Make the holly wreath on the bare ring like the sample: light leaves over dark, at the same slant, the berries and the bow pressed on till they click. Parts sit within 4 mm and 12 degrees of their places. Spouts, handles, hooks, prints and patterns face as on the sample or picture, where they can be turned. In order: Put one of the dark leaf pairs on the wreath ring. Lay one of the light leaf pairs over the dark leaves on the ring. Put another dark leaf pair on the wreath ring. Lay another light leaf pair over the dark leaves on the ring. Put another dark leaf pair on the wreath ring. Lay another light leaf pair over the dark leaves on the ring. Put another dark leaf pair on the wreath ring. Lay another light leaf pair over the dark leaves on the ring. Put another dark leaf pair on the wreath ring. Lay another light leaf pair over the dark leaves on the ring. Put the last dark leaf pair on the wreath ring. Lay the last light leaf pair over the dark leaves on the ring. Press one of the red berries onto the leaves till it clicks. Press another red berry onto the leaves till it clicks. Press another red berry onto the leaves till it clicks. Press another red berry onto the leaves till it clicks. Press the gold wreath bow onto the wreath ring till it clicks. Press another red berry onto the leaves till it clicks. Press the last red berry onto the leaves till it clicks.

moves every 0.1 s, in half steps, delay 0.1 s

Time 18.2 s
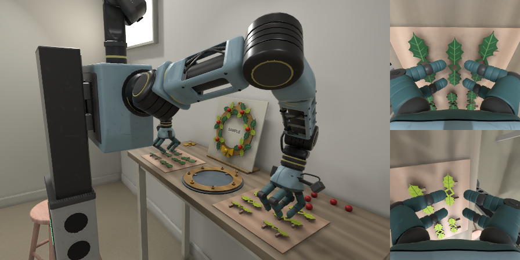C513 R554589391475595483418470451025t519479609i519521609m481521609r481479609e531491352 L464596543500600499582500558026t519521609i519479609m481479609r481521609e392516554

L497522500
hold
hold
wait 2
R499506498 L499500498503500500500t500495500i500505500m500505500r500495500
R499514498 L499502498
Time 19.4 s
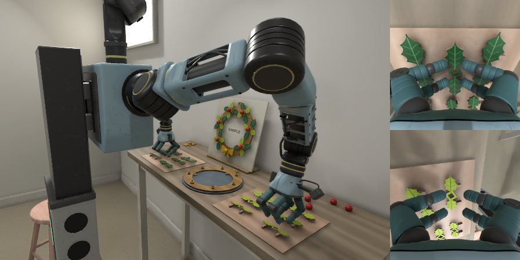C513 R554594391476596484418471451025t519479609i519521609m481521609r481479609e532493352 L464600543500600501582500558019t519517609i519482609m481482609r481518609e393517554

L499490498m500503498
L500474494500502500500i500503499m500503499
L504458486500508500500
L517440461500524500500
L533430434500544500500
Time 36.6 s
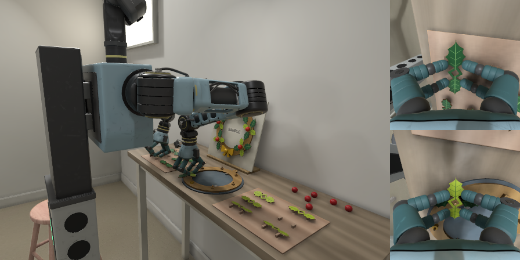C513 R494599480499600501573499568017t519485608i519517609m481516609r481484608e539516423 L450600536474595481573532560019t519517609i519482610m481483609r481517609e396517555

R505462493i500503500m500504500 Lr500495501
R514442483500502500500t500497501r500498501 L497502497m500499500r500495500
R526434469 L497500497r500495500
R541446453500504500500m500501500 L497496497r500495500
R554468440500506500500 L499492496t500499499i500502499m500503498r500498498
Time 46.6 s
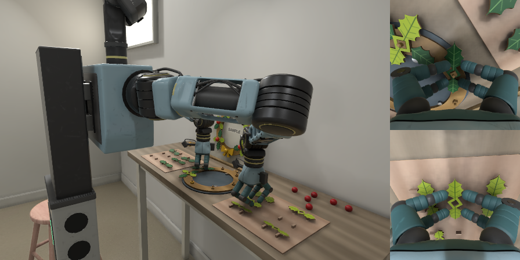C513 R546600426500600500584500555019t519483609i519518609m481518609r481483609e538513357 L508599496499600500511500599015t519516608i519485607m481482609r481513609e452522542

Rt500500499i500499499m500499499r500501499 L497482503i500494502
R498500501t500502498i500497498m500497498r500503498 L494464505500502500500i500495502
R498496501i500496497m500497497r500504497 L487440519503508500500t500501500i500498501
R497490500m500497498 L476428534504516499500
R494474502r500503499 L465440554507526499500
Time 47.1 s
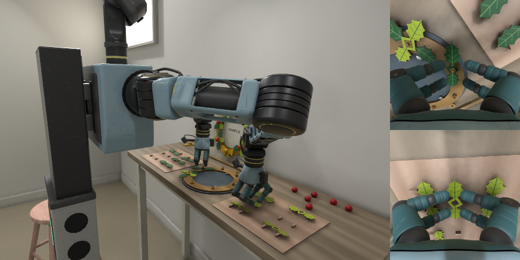C513 R546599426500600500584500555015t519484608i519516608m481516608r481485608e538513357 L507593498499600500513500599027t519522609i519478609m481479609r481521609e451519543

R491458511500504500500i500498499r500502499 L454462566509532498500
R479438534500510500500 L448484577510538499500
R466432559500520500500 L445494583511540498500
R448444593500528500500 L445498586511540498500
R434466619500538500500e546478622 L442500585510540496500
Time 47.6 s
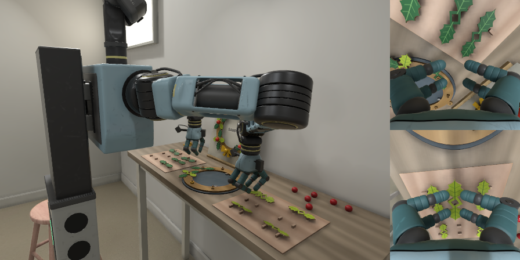C513 R543590432500600500587500549015t519484608i519516608m481516608r481485608e538511358 L499587512501600507536493593027t519522609i519478609m481479609r481522609e439514550

R423486637500544500500 L442500585510540496500
R418496646500546500500 L442500585512542495500
R415500649500548500500 L442500585512542495500
R412500651503548500500 L443500584510540494500
R413500653503548500500e483512669 L442500583510540494500
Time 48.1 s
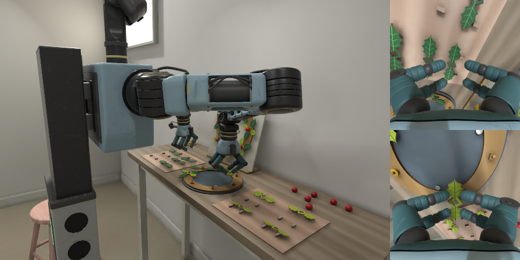C513 R528587459500600499598500521015t519484608i519516608m481516608r481485608e547508386 L488587529508599512560485578027t519522609i519478609m481479609r481522609e420512556

R413500650503548500500e466512665 L443500584509540492500e397498497
R420500642503546500500 L443500581509540492500
R426504628503542500500 L448504577508538493500
R442518601503532500500 L454518566508534493500
R458532571503524500500 L464530556506528495500
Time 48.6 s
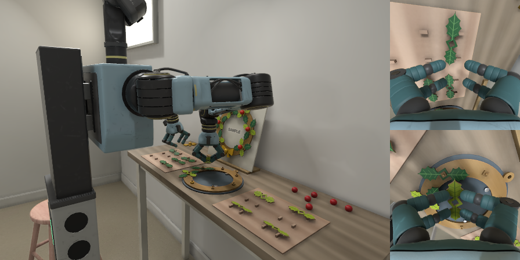C513 R513588489500600498599500490015t519484608i519516608m481516608r481485608e541511418 L477588547517598514578478558027t519522609i519478609m481479609r481522609e398512555

R478540538 L473536536505518496500
R492538515 L484534522503510497500
R500528503 L492526507502504499500
R502518499 L498516501
hold
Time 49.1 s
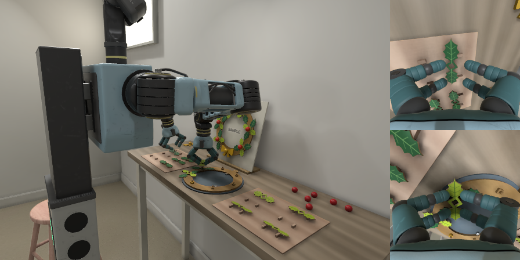C513 R509594496500600499598500482015t519484608i519516608m481516608r481485608e536516428 L473594553521597514584475549027t519522609i519478609m481479609r481522609e391514553

R499504498502500499500
hold
hold
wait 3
R503498495 L500498494
hold
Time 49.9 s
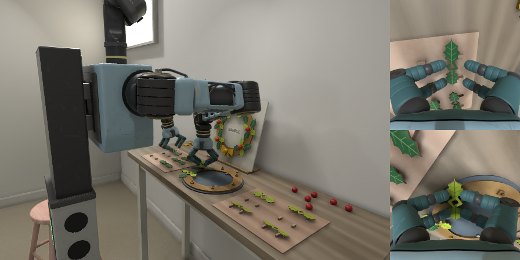C513 R509595496500600500598500482015t519484608i519516608m481516608r481485608e536516428 L473595553521597514584475549027t519522609i519478609m481479609r481522609e391514554

hold
L502498496
R499500496
hold
hold
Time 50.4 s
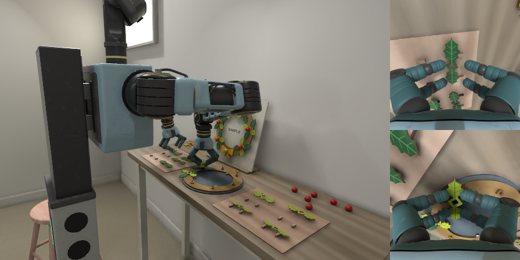C513 R509595496500600500598500482015t519484608i519516608m481516608r481485608e536516428 L474595553521597514584475549027t519522609i519478609m481479609r481522609e391514554

R499502498503500500500 L499504498
R497506500504500502500 L499510498
R497512500 L499518498
R499516498 L499524498
R500516497 L497524497
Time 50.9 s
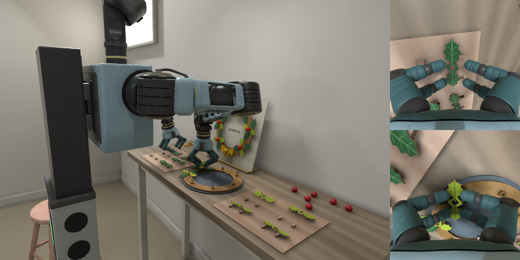C513 R509596496500600501598501482015t519484608i519516608m481516608r481485608e536517427 L474597553521597514584475549027t519522609i519478609m481479609r481522609e392515554

R500514497 L497520497
hold
L500504497
hold
hold
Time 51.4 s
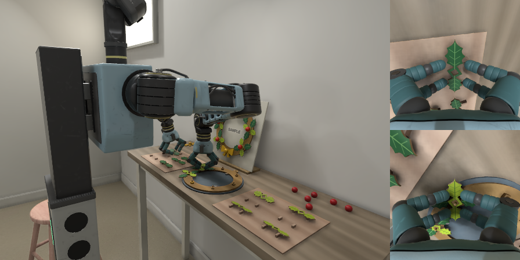C513 R509599496500600501598501482015t519484608i519516608m481516608r481485608e536518428 L473600553521597514584475549027t519522609i519478609m481479609r481522609e393515554

Rt500501500i500499500m500499499r500501499 L500502497t500495500i500505500m500505500r500495500
R499502498t500500501i500499500m500499500r500500501 L500504497
R499500498t500498500i500502500m500502500r500498500 Lt500495500i500505500r500495500
R500496497t500496500i500504500m500504500r500496500 Lt500497500i500505500m500504501r500495500
R502480496502502499500 Lt500501500i500499500m500505501r500500499
R503462492502506499500t500497500m500503500r500496500 Lt500501500i500499500m500505500
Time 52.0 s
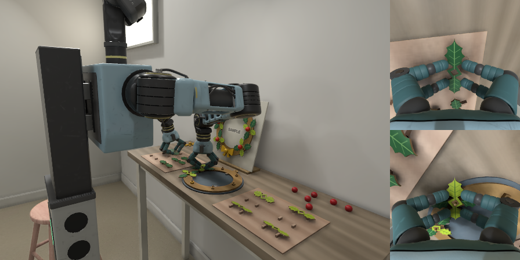C513 R509599496500600501598501482018t519483608i519517608m481517608r481484608e536518428 L474600553521597514584475549018t519517609i519483609m481483609r481517609e393516554

R507442478500518497500i500502500 Lm500505500
R512434463497532497500m500502501r500498501 L500498500m500505500r500499500
R519446443496550495500t500499501i500501501 L500496500m500505500r500499500
R526466427496564495500 L500492500m500503500
R531486414495574494500r500499500 L500490497t500498499i500503499m500502498r500497498
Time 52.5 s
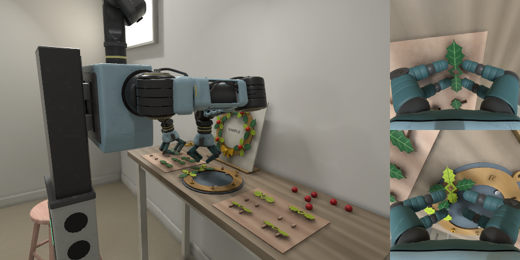C513 R510589491502600501595499468024t519480609i519520609m481520609r481480609e539512423 L473600553521597514584475549020t519518609i519482609m481487610r481519609e393516554

R532496409495580494500 L500486497t500497498i500505497m500504496r500495497
R532498406493582492500e523480435 L502472493
R532498406492582494500 L508458488498500501500i500503498e504490502
R528500417492570497500 L517452480e515484505
R518500445493546498500 L517464483e518484505
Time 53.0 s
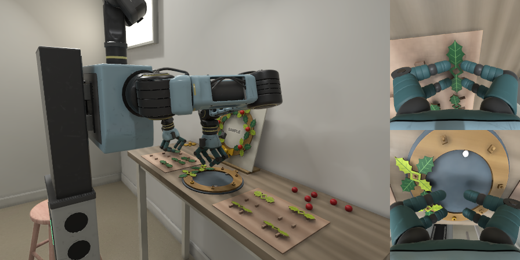C513 R517587474505600496565494424025t519479609i519521609m481521609r481479609e544508409 L474597552521597514584475549013t519516608i519486607m481487609r481519609e392515554

Le514492504
hold
hold
hold
hold
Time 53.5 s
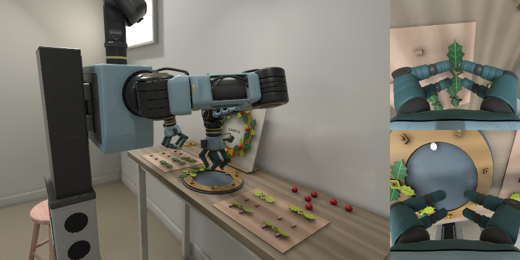C513 R519587467505600492548491413025t519479609i519521609m481521609r481479609e545507404 L476592550520597513584476549013t519515607i519487607m481487609r481519609e394513554

hold
hold
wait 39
L500498500500500506500
L501498502499498511500
L504498507500496524500
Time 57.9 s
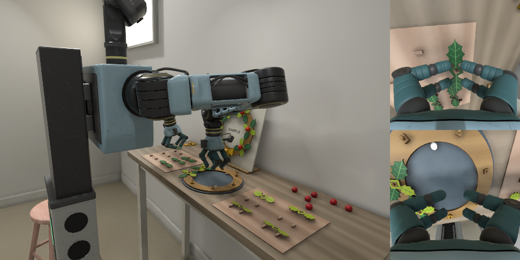C513 R519587467505600492548491413025t519479609i519521609m481521609r481479609e545507405 L476592550520597513584476549013t519515607i519487607m481487609r481519609e394513554

L507500508499494533500
L506506510499494538500
L507512508499494535500
L504520505498496525500
L501524502500496516500
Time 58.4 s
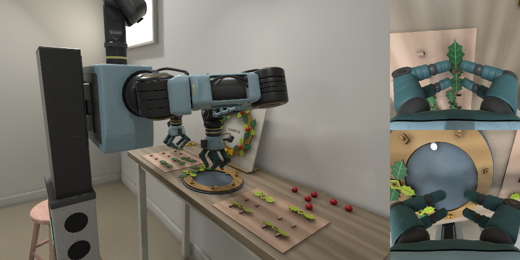C513 R519587467505600492548491413025t519479609i519521609m481521609r481479609e545507405 L477593553499599513585494552013t519515607i519487607m481487609r481519609e406512556

L500524500
L499520498
L499514498500500500500
L499508498
hold
